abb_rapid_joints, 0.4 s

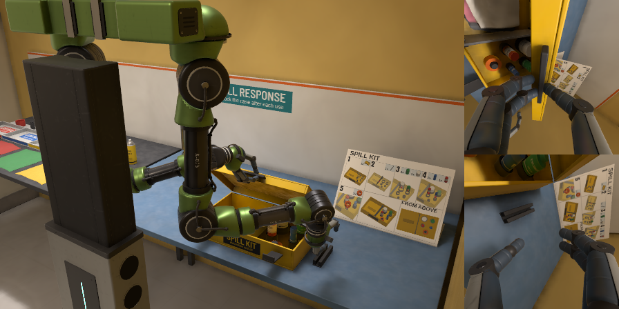R joints 47 -10 106 15 -91 -40, 441 -442 976, 82 0 -58, 57 -17 80, 55, tips 0 -36 145, 12 36 147, -12 35 147. L joints -55 -4 111 -65 -45 -105, 478 -141 1117, 64 -34 -69, 73 0 68, 7, tips 0 9 145, 12 -20 147, -12 -11 146. Torso joints 796. Base. Camera -684 -814 1736, 77 51 -38, 55 -84 -1
T_ROB_R: MoveAbsJ [47.1,-9.9,106.2,15.4,-90.6,-39.7], vmax, fine, tool0;
T_ROB_R: g_MoveTo 54.8;
T_ROB_R: Set_thumb [0.0,-36.4,145.4];
T_ROB_R: Set_index [11.5,35.6,146.9];
T_ROB_R: Set_middle [-11.5,35.4,146.6];
T_ROB_L: MoveAbsJ [-54.9,-4.4,111.1,-64.6,-45.2,-105.4], vmax, fine, tool0;
T_ROB_L: g_MoveTo 7.4;
T_ROB_L: Set_thumb [0.0,9.2,145.0];
T_ROB_L: Set_index [11.5,-19.5,146.9];
T_ROB_L: Set_middle [-11.5,-11.1,146.5];
Set_torso [796.4];
Set_base [0.0,0.0,0.0];

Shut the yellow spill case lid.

T_ROB_R: g_MoveTo 55.0;
T_ROB_R: Set_thumb [0.0,-36.6,145.4];
T_ROB_R: Set_index [11.5,35.7,146.9];
T_ROB_R: Set_middle [-11.5,35.5,146.6];
T_ROB_L: MoveAbsJ [-61.9,-9.2,105.5,-86.5,-47.1,-84.3], vmax, fine, tool0;
T_ROB_L: g_MoveTo 0.0;
T_ROB_L: Set_thumb [0.0,-3.8,139.0];
T_ROB_L: Set_index [11.5,-6.2,142.2];
T_ROB_L: Set_middle [-11.5,0.6,141.3];
Set_base [0.0,0.1,0.0];
